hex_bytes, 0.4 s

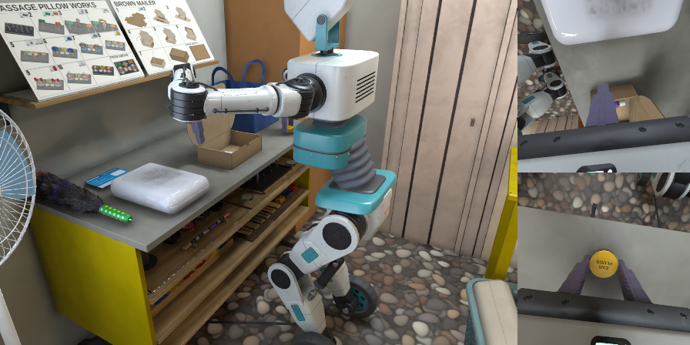R 131 597 1822, 0 100 0, -51 0 -86, 54. L -216 465 1310, 8 95 31, -88 -8 47, 0. Base. Camera 624, -1 42 91, 100 2 0

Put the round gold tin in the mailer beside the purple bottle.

764A9A50F7FE80F7E89F0800800800800800800FFF800800800
